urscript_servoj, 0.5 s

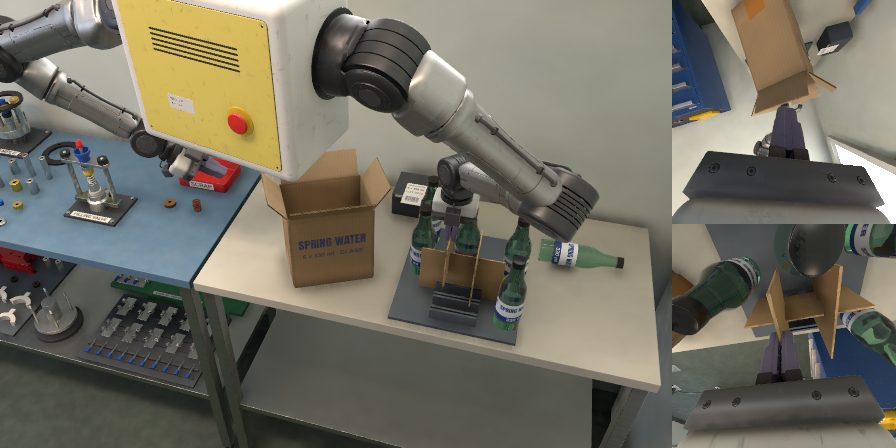R joints 26 47 -70 101 43 -70 42, 358 -257 1064, -1 0 -100, 22 -98 0, 2. L joints -34 71 -36 124 30 2 141, 187 259 1169, 41 -70 -58, 89 16 44, 0. Torso joints 758. Base. Camera -701 -592 2039, 64 39 -66, 50 -87 -3
servoj([0.4452, 0.8176, -1.2142, 1.7562, 0.7462, -1.2201, 0.7313]) # right
rq_move(250) # right
servoj([-0.5924, 1.2476, -0.6275, 2.1718, 0.5161, 0.0315, 2.4595]) # left
rq_move(255) # left
set_torso([0.758])
set_base([0.000, 0.000, 0.0000])

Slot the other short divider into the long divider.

servoj([0.4207, 0.7696, -1.2236, 1.6466, 0.7211, -1.1515, 0.6991]) # right
rq_move(255) # right
servoj([-0.5910, 1.2477, -0.6291, 2.1714, 0.5160, 0.0324, 2.4596]) # left
set_base([0.000, 0.000, -0.0001])
